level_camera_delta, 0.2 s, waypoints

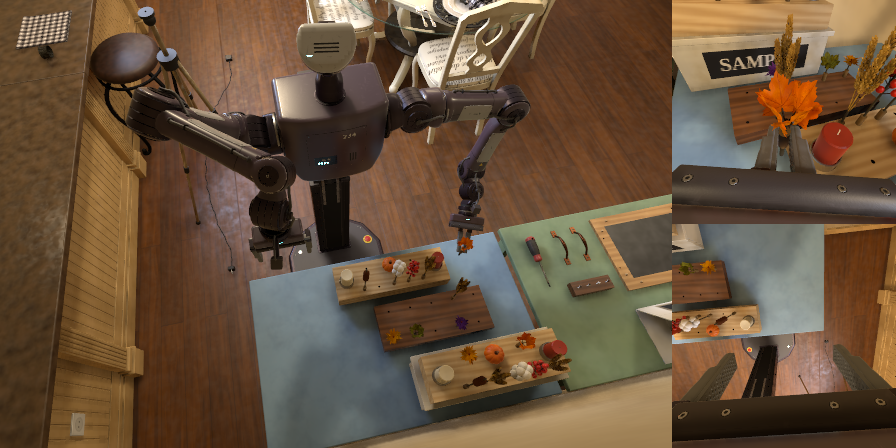R -151 909 392, 0 100 0, -98 0 -19, 110. L 411 1321 572, -16 48 -86, -98 0 18, 12. Base. Camera 1486, -2 89 46, 100 3 0

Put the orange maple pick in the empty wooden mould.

R500500500500500500500 L455490525499500501495
